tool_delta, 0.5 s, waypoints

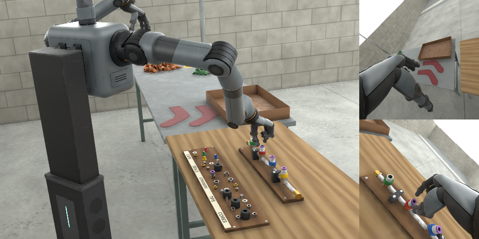R 290 731 1716, 3 100 4, 89 -5 46, 13, tips 17 25 123, 25 67 125, 6 44 74, -13 40 66. L -217 310 2186, 0 100 0, -61 0 -79, 96, tips 17 13 122, 29 -106 123, 6 -107 125, -18 -107 121. Base. Camera 841, -2 34 94, 100 7 0

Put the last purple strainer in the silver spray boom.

R509386502503498499501t500500500i500501500m500500501r500500500 L500501500 B500500500
